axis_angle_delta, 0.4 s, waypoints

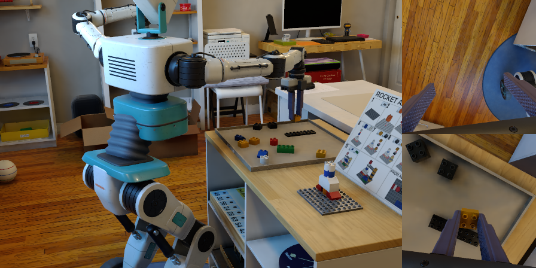R 633 -211 69, 1 0 -100, 99 -16 1, 31. L 383 503 238, 0 0 -100, 0 -100 0, 128. Base. Camera -940 -1389 640, 63 71 -32, 74 -67 -3

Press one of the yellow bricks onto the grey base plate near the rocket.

right position: -10.8 -11.6 3.6; rotation: 0.00 0.23 -0.97 2.3; gripper: 0.0
left position: 0.0 0.0 0.0
base: 0.0 0.0 0.0
